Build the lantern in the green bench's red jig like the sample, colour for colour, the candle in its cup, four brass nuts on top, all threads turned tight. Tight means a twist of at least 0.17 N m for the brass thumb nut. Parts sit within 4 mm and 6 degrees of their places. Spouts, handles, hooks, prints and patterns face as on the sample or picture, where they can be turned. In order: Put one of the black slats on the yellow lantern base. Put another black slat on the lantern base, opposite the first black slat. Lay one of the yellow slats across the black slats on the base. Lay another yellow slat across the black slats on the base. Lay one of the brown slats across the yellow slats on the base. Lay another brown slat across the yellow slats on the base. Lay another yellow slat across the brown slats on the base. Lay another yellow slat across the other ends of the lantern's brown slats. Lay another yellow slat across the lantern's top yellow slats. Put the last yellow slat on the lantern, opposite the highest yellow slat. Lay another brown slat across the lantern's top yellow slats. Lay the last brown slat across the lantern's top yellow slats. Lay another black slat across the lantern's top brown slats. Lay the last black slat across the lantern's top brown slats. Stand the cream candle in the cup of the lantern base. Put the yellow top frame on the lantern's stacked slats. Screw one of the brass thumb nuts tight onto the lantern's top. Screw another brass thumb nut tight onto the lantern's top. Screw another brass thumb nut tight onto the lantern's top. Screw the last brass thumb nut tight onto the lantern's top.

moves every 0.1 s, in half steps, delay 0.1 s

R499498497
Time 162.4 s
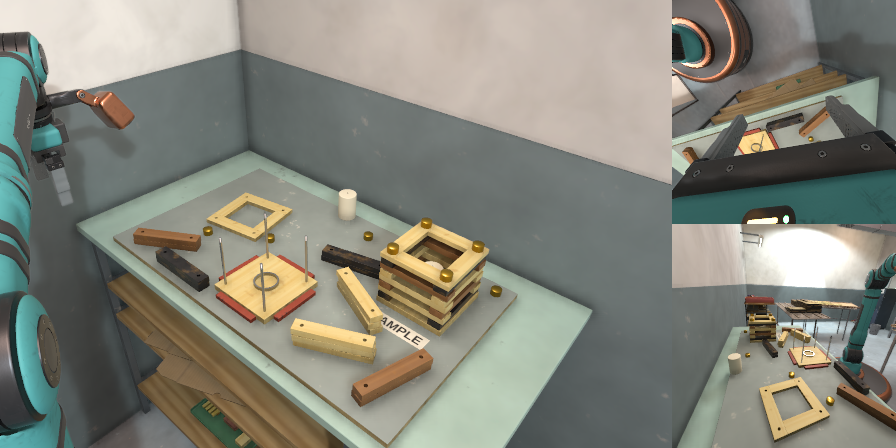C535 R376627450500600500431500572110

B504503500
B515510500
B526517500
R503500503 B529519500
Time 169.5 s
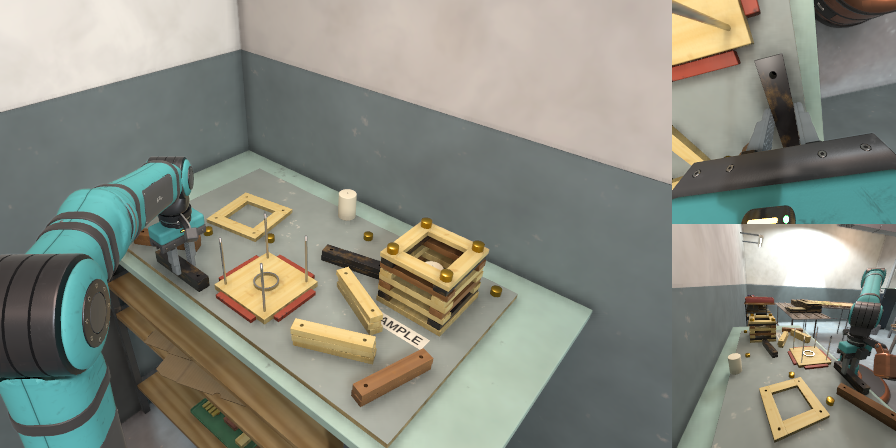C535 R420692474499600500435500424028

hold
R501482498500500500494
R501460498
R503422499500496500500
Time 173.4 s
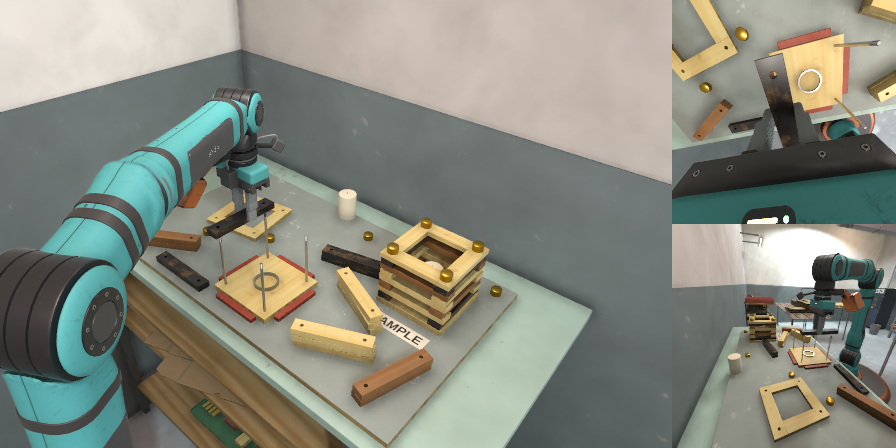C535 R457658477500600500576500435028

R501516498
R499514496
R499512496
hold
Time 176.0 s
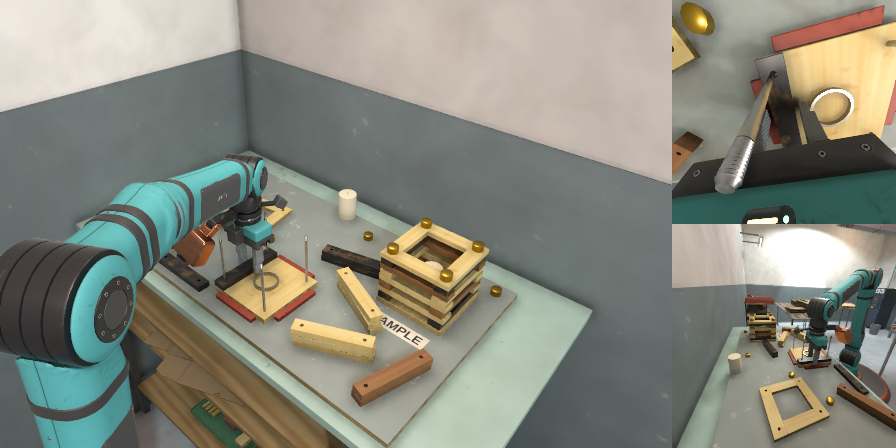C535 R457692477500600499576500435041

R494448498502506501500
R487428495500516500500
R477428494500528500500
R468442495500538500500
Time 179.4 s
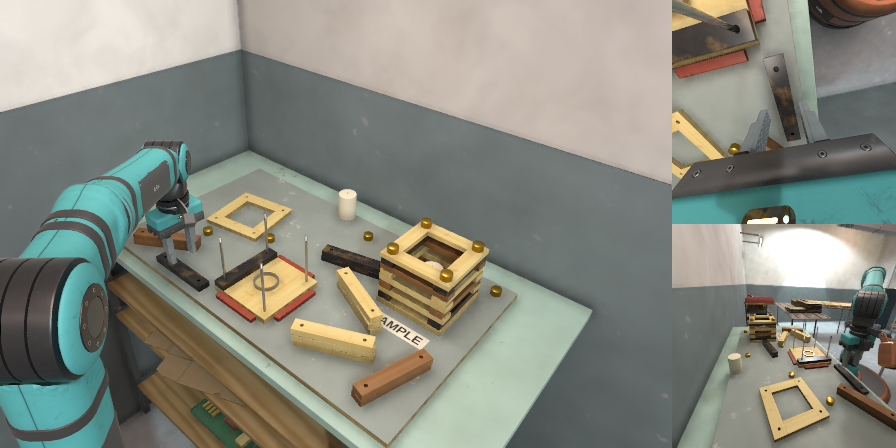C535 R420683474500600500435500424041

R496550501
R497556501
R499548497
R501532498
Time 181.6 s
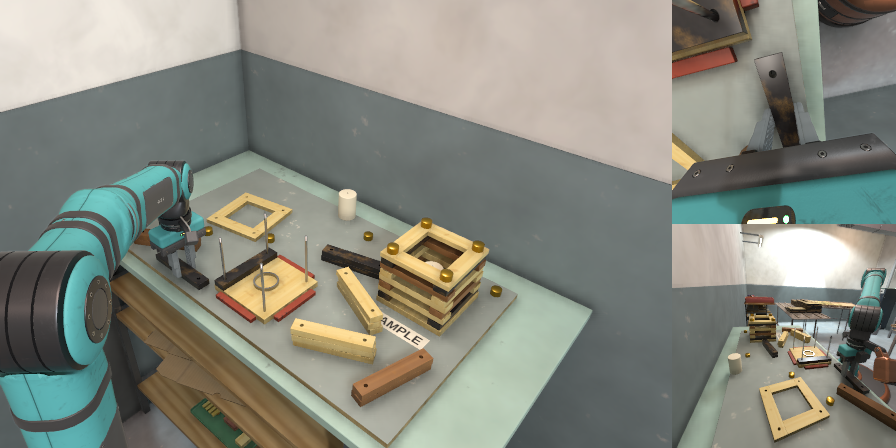C535 R420693474500600500435500424028

R511382493500508500500
R519376490500514500500
R530382487500524500500
R540394482500532500500
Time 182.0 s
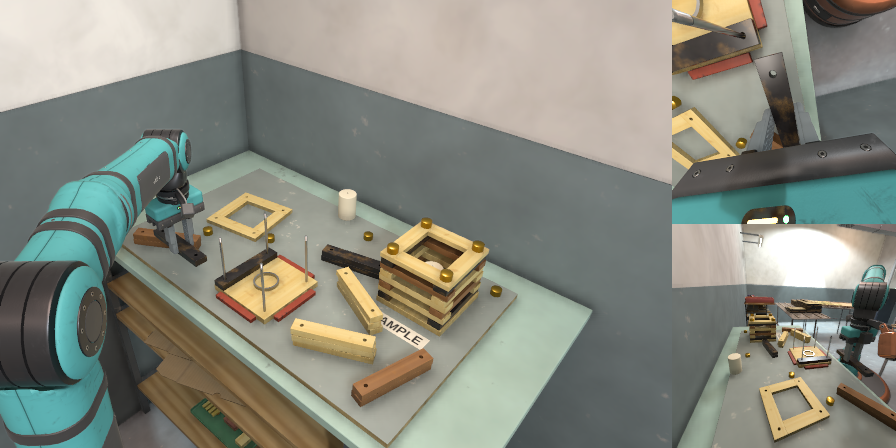C535 R422671473499600500430500428028

R550420479501538498500
R553446476501542498500
R555468477501542498500
R555482477500542500500
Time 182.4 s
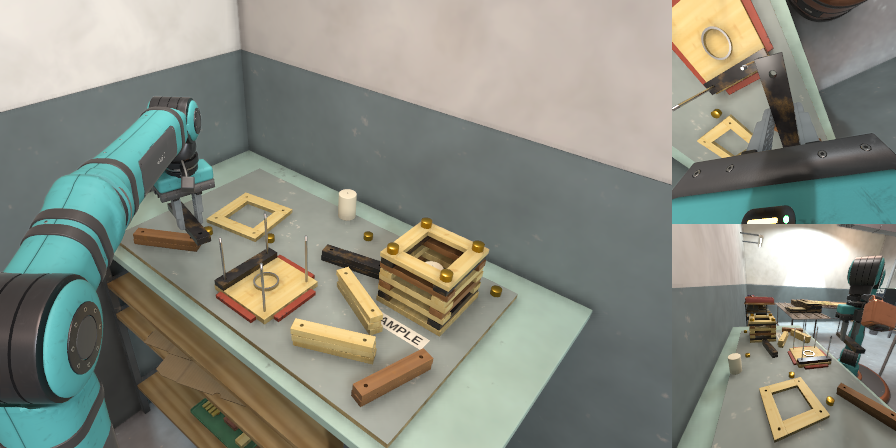C535 R430659470500600500417500444028

R555490477500542500500
R555494477500544500500
R555494477501544498500
R555494477501542498500
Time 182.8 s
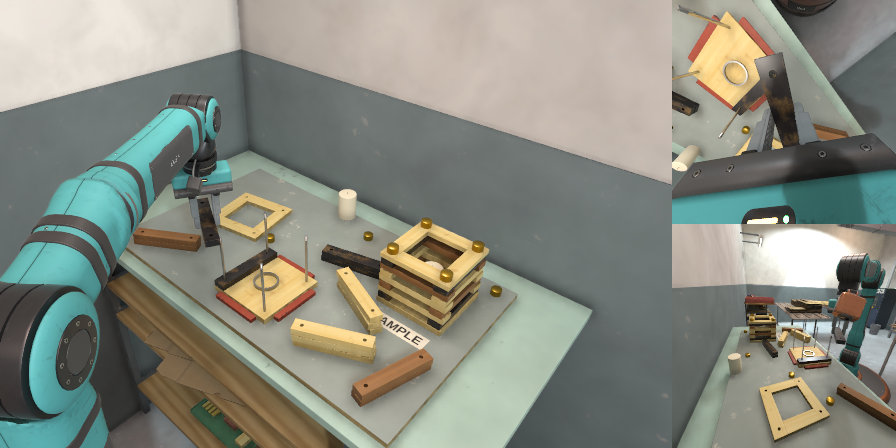C535 R440657467499600500405499469028

R555494477500542500500
R555494475500542500500
R555494477498542499500
R555492477499542497500
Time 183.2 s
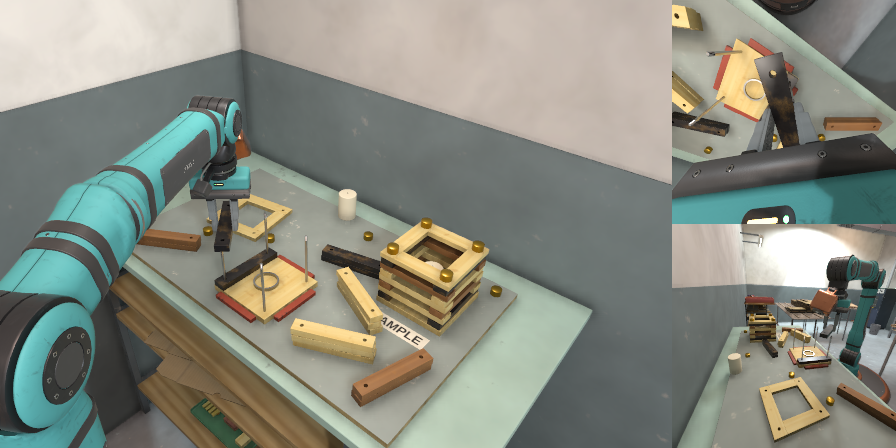C535 R450656463499600501400499496028

R555494477501542498500
R555494477501542498500
R555494477500542500500
R555494477500542500500
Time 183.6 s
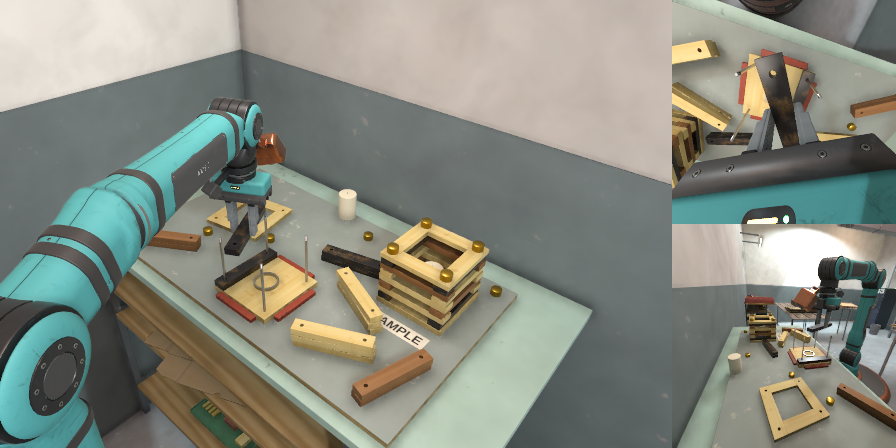C535 R460655459500600500403500523028

R555494477500542500500
R553496476501542498500
R548498479499538497500
R543500481499534497500
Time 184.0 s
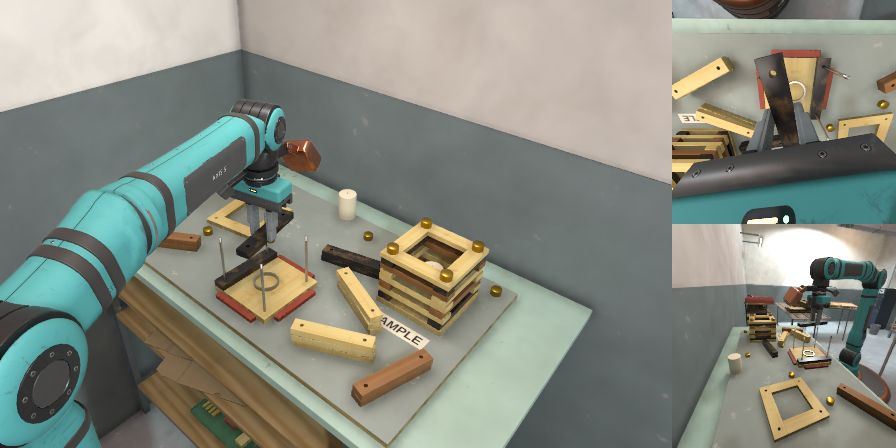C535 R470655455500600500413499549028

R533504486500526500500
R523506489500518500500
R511508493
R506506496
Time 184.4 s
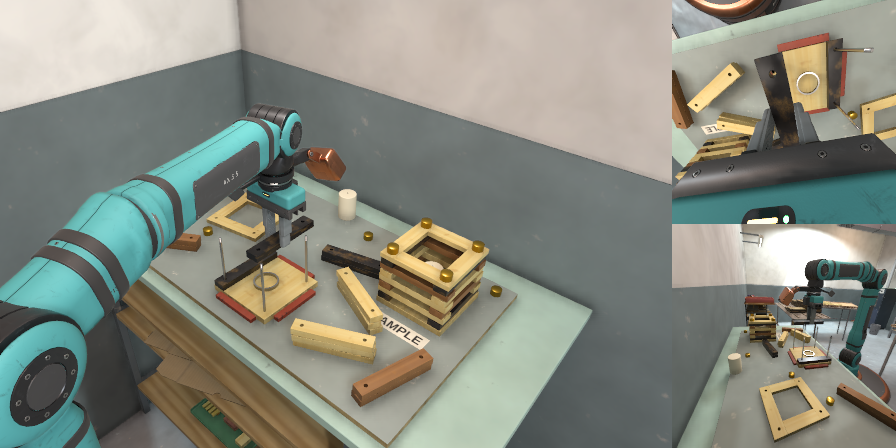C535 R477656453500600500424500564028

R501504498
hold
hold
hold
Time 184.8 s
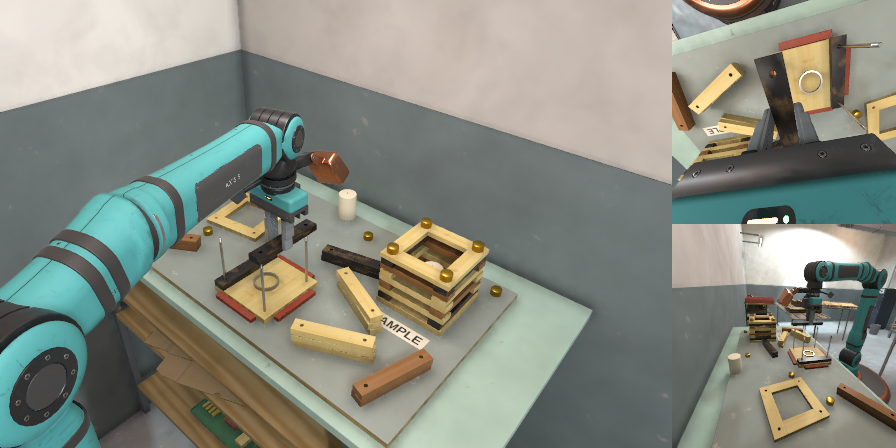C535 R478657452500600500424500565028

hold
R499506497
R501514498500502500500
R501520498
R501524498
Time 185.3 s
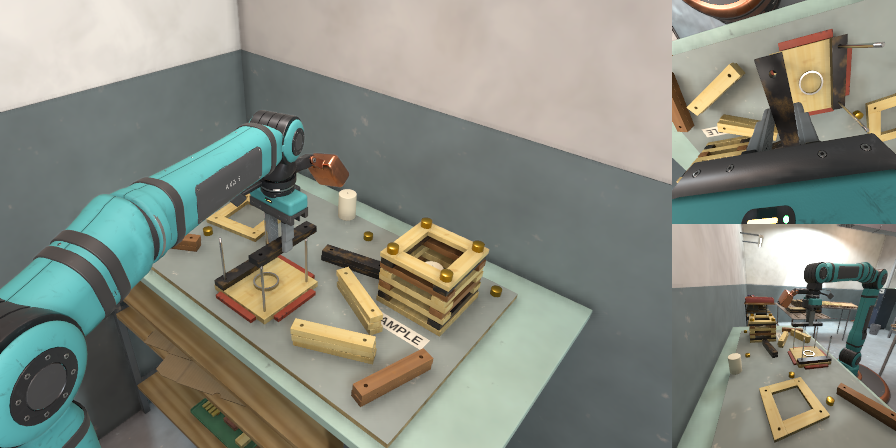C535 R478659453500600500424500565028

R499538497
R499556497
R499576497
R499590497
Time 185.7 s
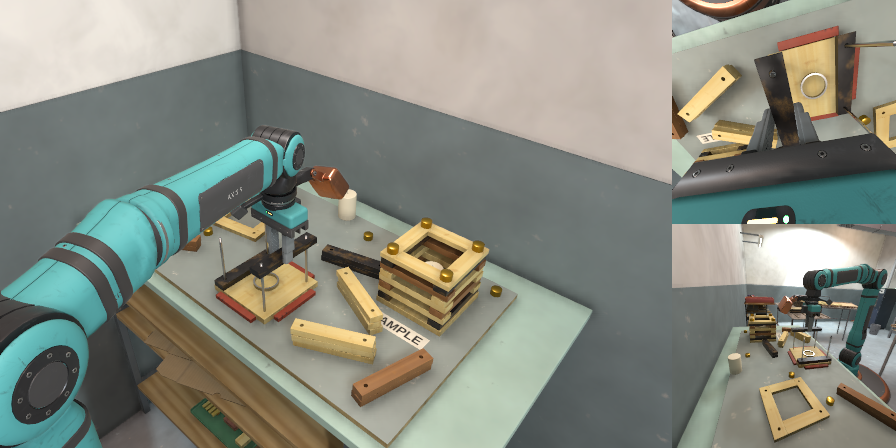C535 R478667452500600500424500565028

R499596497
R499592497
R501576498
R501556498
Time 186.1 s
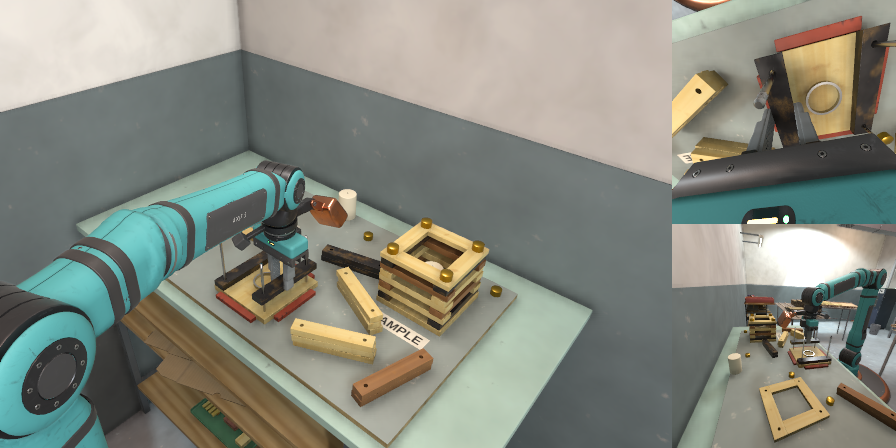C535 R478685453500600500424500565028

R501534498
R499520497
hold
hold
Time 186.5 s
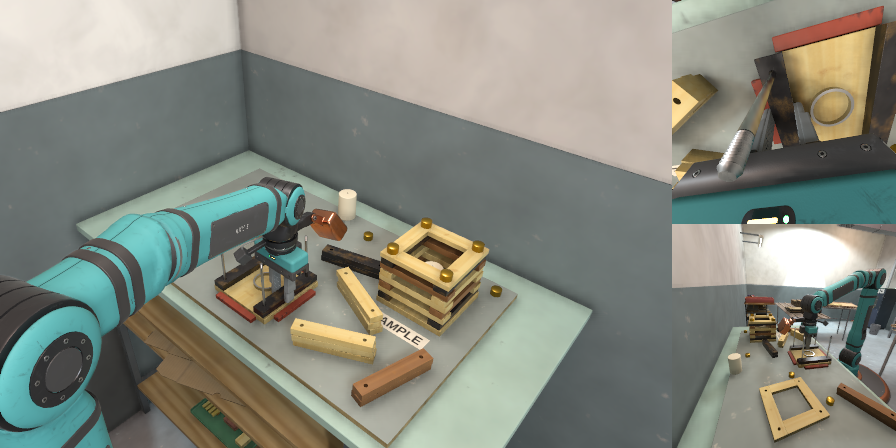C535 R478692452500600500424500565028

R499498497
hold
hold
R501498498500500500513
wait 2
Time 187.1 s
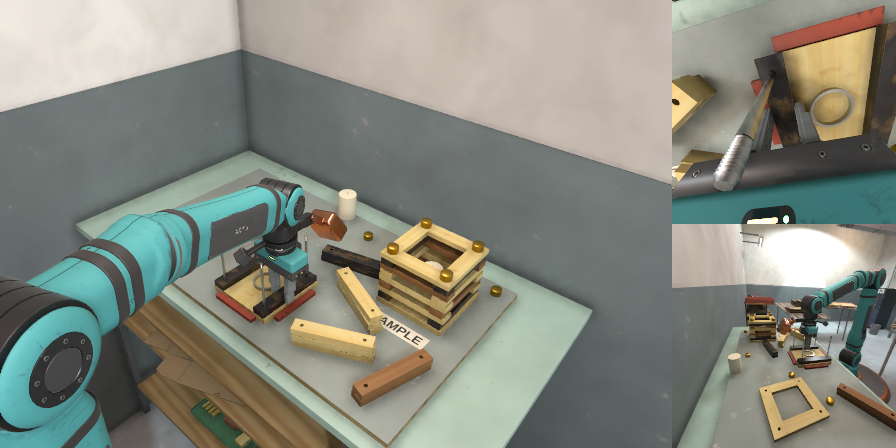C535 R478692452500600500424500565040

R499498497
R499490497
R499474497
R505458491502506501500
R514450479502520501500
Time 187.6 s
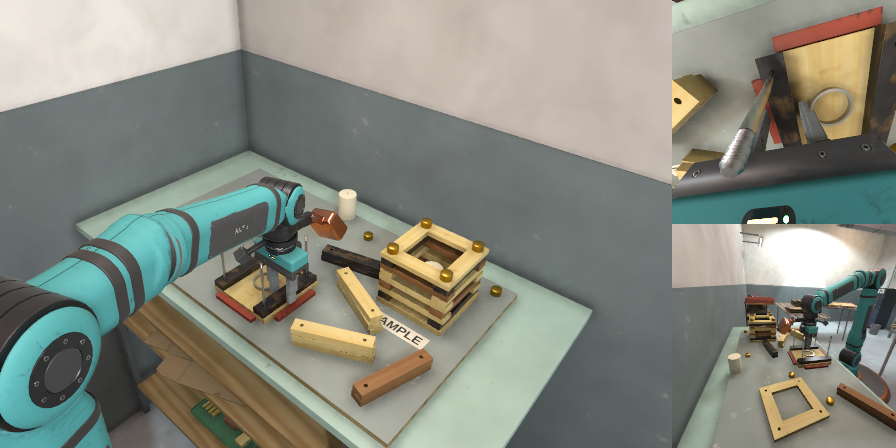C535 R478690452500600500424500565041

R524454468500532500500
R531464460500540500500
R534474457500544500500
R532478456500544500500
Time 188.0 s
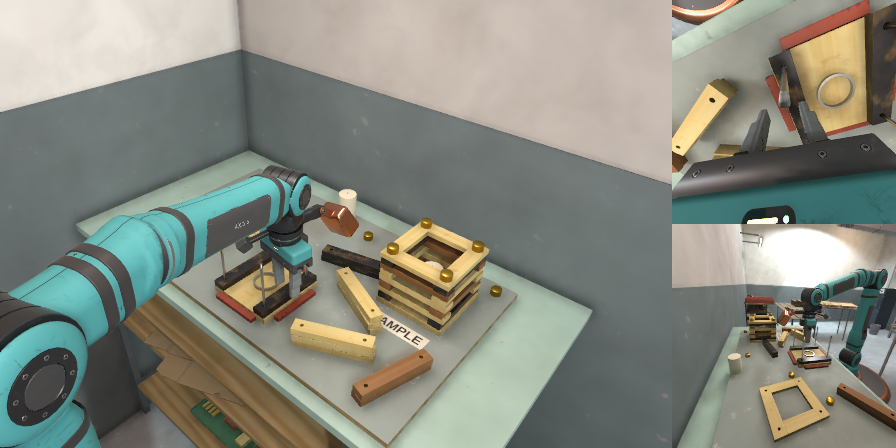C535 R481683448500600500436500577041

R532480456499544497500
R532482456499544497500
R532484456498544499500
R532482456500544500500
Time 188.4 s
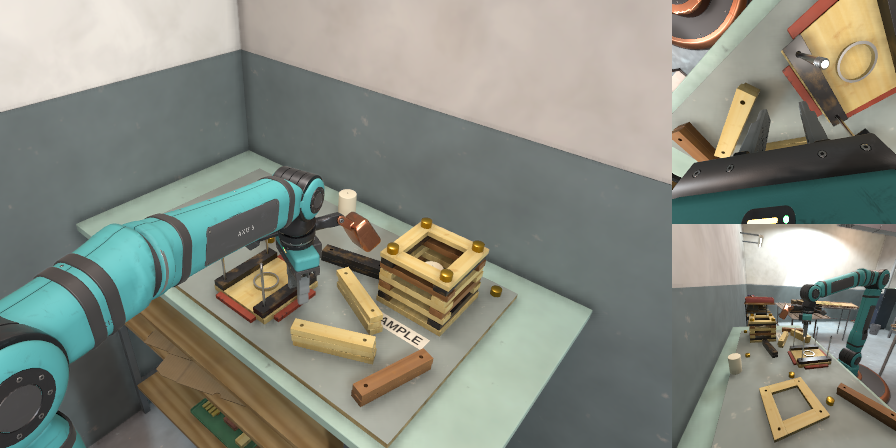C535 R487679440500600500461500592041

R532482456500544500500
R532484456500544500500
R532484456498544499500
R534486457498544499500
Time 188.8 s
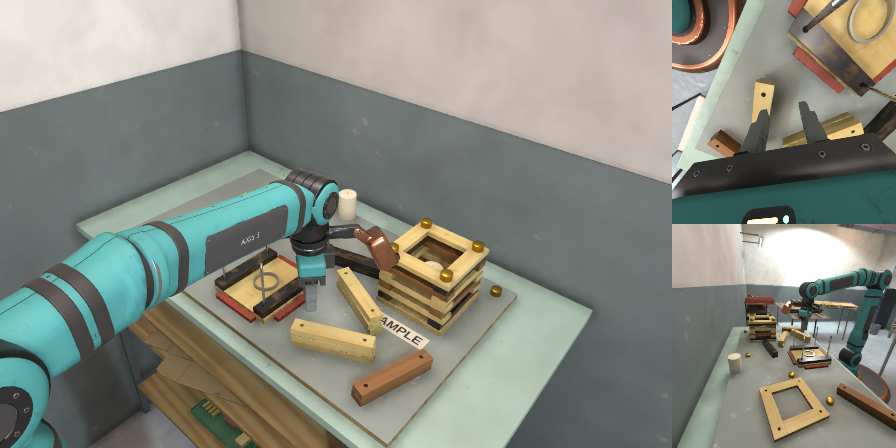C535 R494676432500600501488499599041

R532486458498542499500
R529490461501538498500
R522494468501532498500
R517498476500524500500
